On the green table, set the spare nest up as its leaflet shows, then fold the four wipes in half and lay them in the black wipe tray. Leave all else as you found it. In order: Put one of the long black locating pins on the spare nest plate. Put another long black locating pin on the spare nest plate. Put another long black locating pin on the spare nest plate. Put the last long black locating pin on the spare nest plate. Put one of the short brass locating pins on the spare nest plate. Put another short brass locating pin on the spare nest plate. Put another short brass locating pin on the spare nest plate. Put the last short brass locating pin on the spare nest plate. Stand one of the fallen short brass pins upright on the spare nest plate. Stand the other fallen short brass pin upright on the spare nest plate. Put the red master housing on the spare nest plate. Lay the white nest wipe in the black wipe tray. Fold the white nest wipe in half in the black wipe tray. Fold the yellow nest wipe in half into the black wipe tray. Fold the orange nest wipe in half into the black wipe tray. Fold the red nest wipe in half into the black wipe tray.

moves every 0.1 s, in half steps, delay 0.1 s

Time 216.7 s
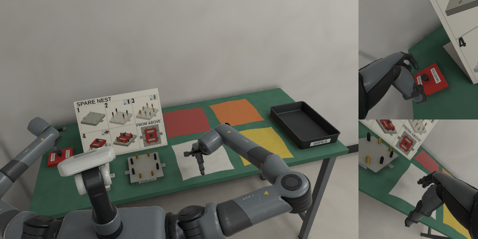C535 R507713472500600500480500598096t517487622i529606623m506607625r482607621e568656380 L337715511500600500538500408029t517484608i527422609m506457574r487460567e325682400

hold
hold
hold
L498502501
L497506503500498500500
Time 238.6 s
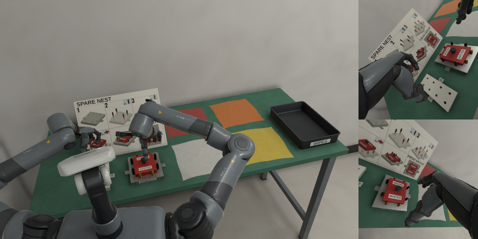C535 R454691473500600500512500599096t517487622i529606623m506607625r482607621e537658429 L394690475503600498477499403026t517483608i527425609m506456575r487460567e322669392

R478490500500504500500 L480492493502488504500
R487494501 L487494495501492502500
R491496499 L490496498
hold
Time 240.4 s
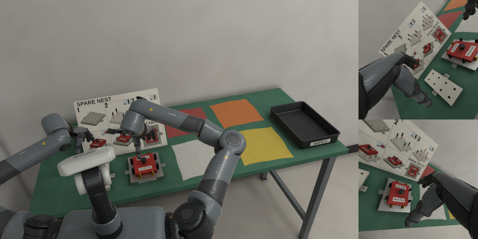C535 R449689473500600500514500599096t517487622i529606623m506607625r482607621e533657431 L389689474501600500485500401096t517513622i529394623m506394625r482395622e321667389

B500500499
B500500494
B500500487
B500500478
R503500501 B500500470
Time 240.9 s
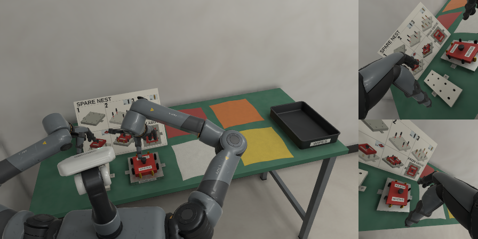C535 R451689473500600500516500599096t517487622i529606623m506607625r482607621e534657430 L391689475501600500483500401096t517513622i529394623m506394625r482393621e322667391

L504500500 B500500463
B500500457
R502500499 B500500452
B500500446
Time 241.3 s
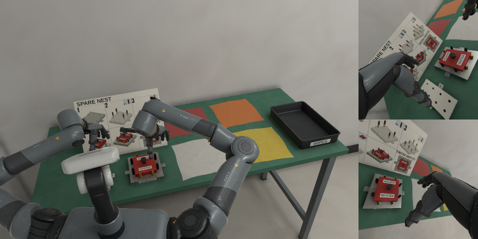C535 R465689471500600500526500596096t517487622i529606623m506607625r482607621e543657420 L406689480501600500473500404096t517513622i529394623m506394625r482393621e328667404

B500500440
B500500434
B500500430
R502498499 L502500499 B500500426
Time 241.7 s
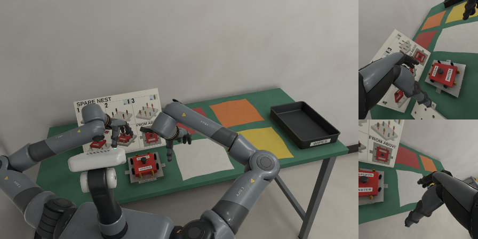C535 R487689466500600500543500590096t517487622i529606623m506607625r482607621e554657401 L430689485500600499456500410096t517513622i529394623m506394625r482393621e340667424

B500500423
B500500420
R501500497500502500500 B500500418
B500500417
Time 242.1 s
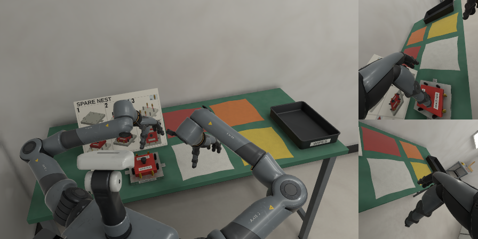C535 R514689453500600500563500578096t517487622i529606623m506607625r482607621e564657375 L463689484500600499437500423096t517513622i529394623m506394625r482393621e361667447

B500500416
B500500417
B500500417
B500500419
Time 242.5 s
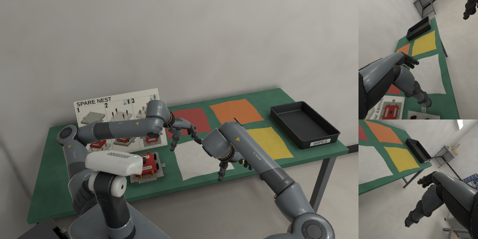C535 R539689432500600500581500559096t517487622i529606623m506607625r482607621e568657344 L497689475500600499419500441096t517513622i529394623m506394625r482393621e389667464

B500500421
B500500425
B500500428
B500500432
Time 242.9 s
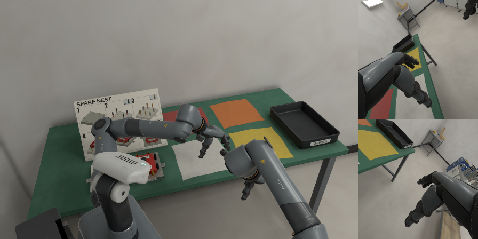C535 R557689407500600500593500538096t517487622i529606623m506607625r482607621e564657314 L527689459500600499408500462096t517513622i529394623m506394625r482393621e419667474

B500500437
B500500443
R499500503 B500500449
B500500455
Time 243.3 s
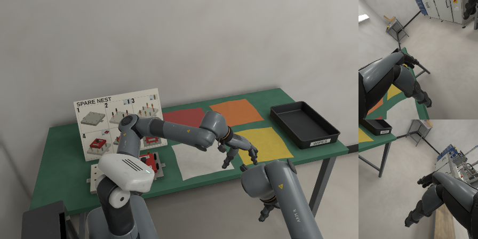C535 R567689382500600500599500517096t517487622i529606623m506607625r482607621e554657288 L549689439500600499402500483096t517513622i529394623m506394625r482393621e450667477

B500500462
L498498501 B500500469
B500500477
R499498503500498500500 L499500503 B500500484
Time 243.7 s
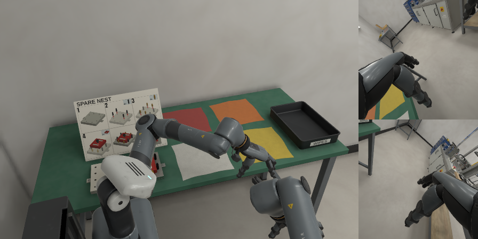C535 R570689368500600500600500506096t517487622i529606623m506607625r482607621e547657278 L559689427500600500400500494096t517513622i529394623m506394625r482393621e463667476

L497500503 B500500491
R499500503 B501500497
B506500500
B512500501
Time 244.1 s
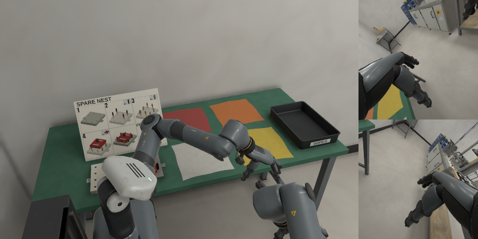C535 R571688366500600500600500505096t517487622i529606623m506607625r482607621e547657276 L560689425500600500400500496096t517513622i529394623m506394625r482393621e465667475

B519500501
B526500500
B532500500
B538500500
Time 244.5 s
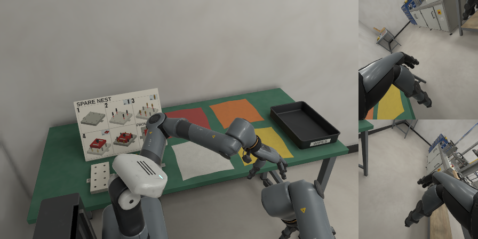C535 R578688367500600500600500505096t517487622i529606623m506607625r482607621e554657278 L568688426500600499400500496096t517513622i529394623m506394625r482393621e472667477

B543500500
B548500500
B553500500
B558500500
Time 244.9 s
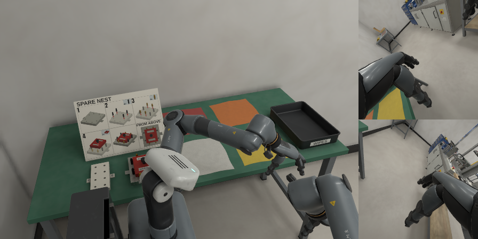C535 R596688371500600500600500505096t517487622i529606623m506607625r482607621e572657282 L586689431500600499400500496096t517513622i529394623m506394625r482393621e490667481

B562500499
B565500499
B568500499
B570500500
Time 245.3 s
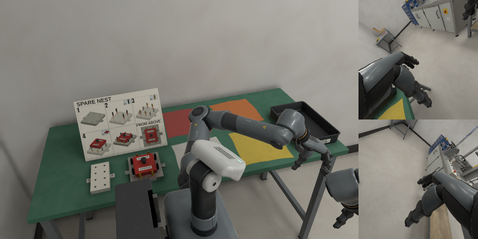C535 R623689377500600500600500505096t517487622i529606623m506607625r482607621e598657287 L612689436500600499400500496096t517513622i529394623m506394625r482393621e516667487

B571500500
B572500500
B572500500
B571500500
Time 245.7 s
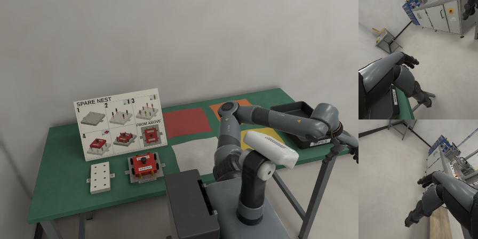C535 R654689384500600500600500505096t517487622i529606623m506607625r482607621e629657294 L643689443500600499400500496096t517513622i529394623m506394625r482393621e547667493

L500500500 B570500500
B568500500
B566500500
B563500500
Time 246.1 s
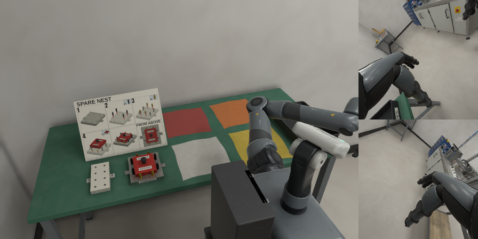C535 R684689390500600500600500505096t517487622i529606623m506607625r482607621e659657301 L674689450500600499400500496096t517513622i529394623m506394625r482393621e578667500

B560500499
B556500499
B551500500
B546500500
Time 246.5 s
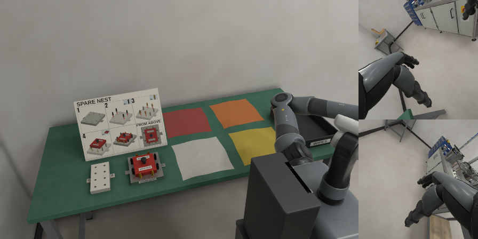C535 R710689396500600500600500504096t517487622i529606623m506607625r482607621e685657306 L700689455500600499400500496096t517513622i529394623m506394625r482393621e604667506

B540500500
B534500500
B529500500
B522500500
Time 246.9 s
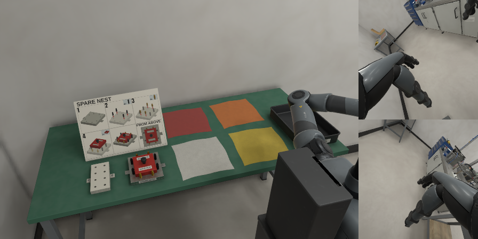C535 R728689400500600500600500504096t517487622i529606623m506607625r482607621e703657310 L718689459500600499400500496096t517513622i529394623m506394625r482393621e622667510

B515500500
B509500500
B503500501
B500500505
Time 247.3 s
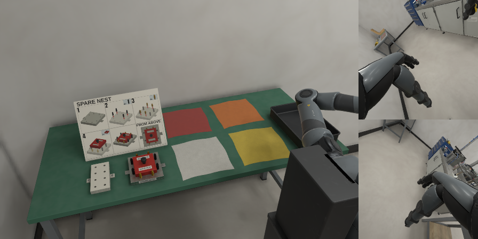C535 R735689401500600500600500504096t517487622i529606623m506607625r482607621e710657312 L725689461500600499400500496096t517513622i529394623m506394625r482393621e629667511

B499500511
B500500518
B500500525
L499500503500498500500 B500500531
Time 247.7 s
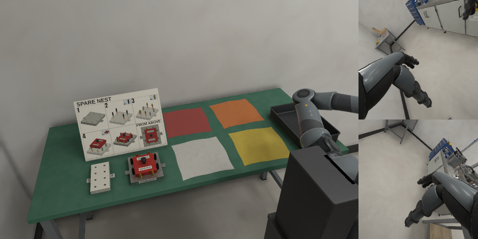C535 R734689405500600500600500507096t517487622i529606623m506607625r482607621e712657314 L722689463500600500400500494096t517513622i529394623m506394625r482393621e625667512

B500500537
B500500542
R499500503 B500500547
R499500503 B500500552
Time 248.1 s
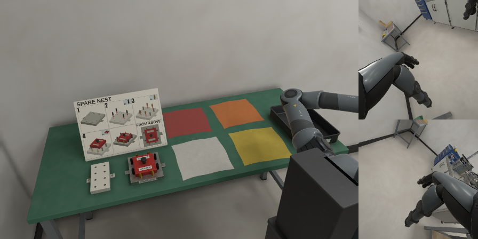C535 R730689420500600500598500520096t517487622i529606623m506607625r482607621e721657330 L711689477500600500402500480096t517513622i529394623m506394625r482393621e606667513

B500500558
L498500501 B500500562
B500500566
L498500501 B500500570
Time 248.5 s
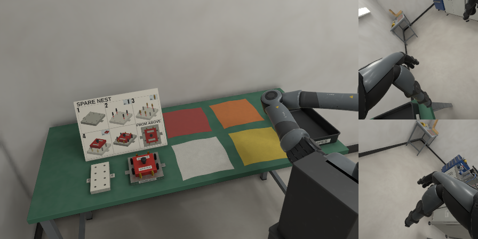C535 R723689439500600500594500535096t517487622i529606623m506607625r482607621e726657346 L695689492500600499406500465096t517513622i529394623m506394625r482393621e588667511

B500500574
R498500501 B500500577
B500500580
B500500582
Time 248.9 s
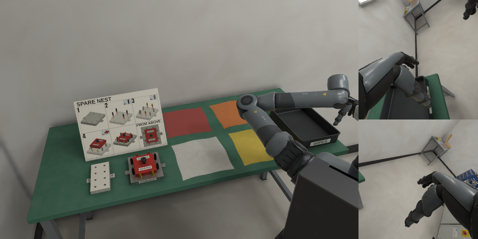C535 R707689462500600500584500554096t517487622i529606623m506607625r482607621e731657373 L668689508500600499416500446096t517513622i529394623m506394625r482393621e560667503

B500500583
B500500584
B500500585
B500500586
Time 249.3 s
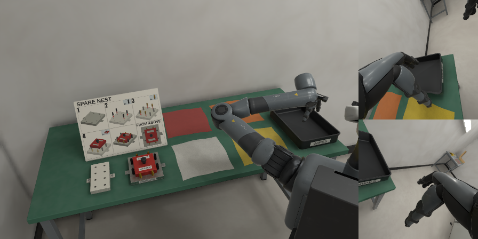C535 R681689487500600500565500576096t517487622i529606623m506607625r482607621e728657411 L630689520500600499435500424096t517513622i529394623m506394625r482393621e525667482

B500500585
B500500583
B500500582
B500500581
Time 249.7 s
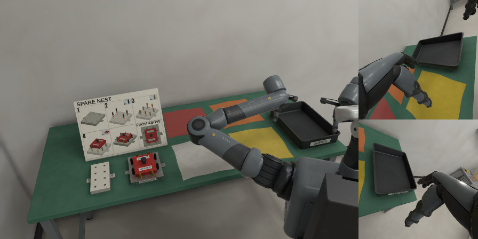C535 R655689500500600500547500588096t517487622i529606623m506607625r482607621e720657433 L599689521500600499453500412096t517513622i529394623m506394625r482393621e507667464

B500500579
B500500576
B500500572
B500500569
